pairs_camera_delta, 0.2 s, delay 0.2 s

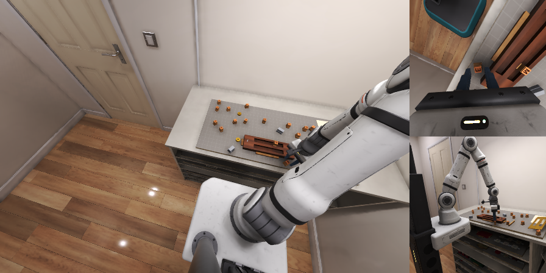R 437 123 699, 0 53 85, -37 -79 50, 32. Base. Camera 1574, 0 -54 -84

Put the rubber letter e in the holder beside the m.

position x=+0 y=+6 z=+9 | base forward=+0 left=+0 turn_left=+0.0
